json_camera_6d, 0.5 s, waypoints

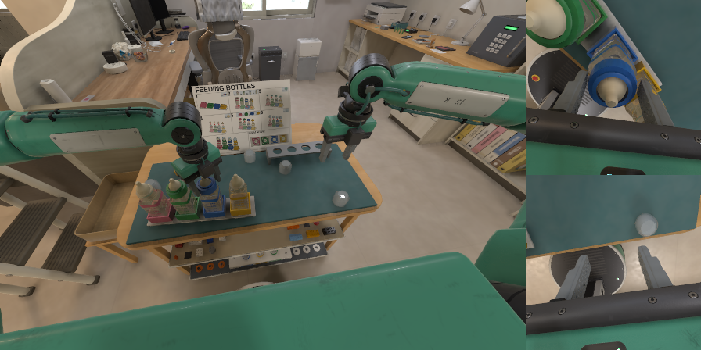R 205 -54 501, 0 64 77, 99 -12 11, 61. L -166 29 523, -1 64 77, 69 -55 47, 64. Base. Camera 1287, 0 -64 -76
{"right": {"position": [0.205, -0.054, 0.501], "rotation": [-0.163, -0.760, 0.629, 0.987, -0.124, 0.106], "gripper": 0.061}, "left": {"position": [-0.166, 0.029, 0.523], "rotation": [-0.724, -0.531, 0.440, 0.689, -0.553, 0.468], "gripper": 0.064}, "base": [0.000, 0.000, 0.000]}

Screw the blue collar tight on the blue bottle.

{"right": {"position": [0.204, -0.055, 0.501], "rotation": [-0.162, -0.762, 0.626, 0.987, -0.122, 0.107], "gripper": 0.061}, "left": {"position": [-0.166, 0.028, 0.522], "rotation": [-0.911, -0.316, 0.264, 0.412, -0.699, 0.584], "gripper": 0.052}, "base": [0.000, 0.000, 0.000]}
